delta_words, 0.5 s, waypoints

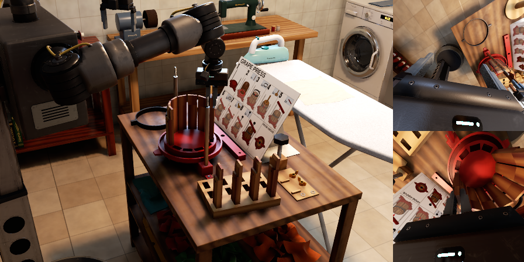R 60 652 1343, 0 100 0, -100 0 10, 10. L -297 462 1613, 0 100 0, 96 0 -29, 110. Base. Camera 1681, 0 50 87, 100 -1 0

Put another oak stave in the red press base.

R down 9 cw 1 close 10 L left 1 B500500500
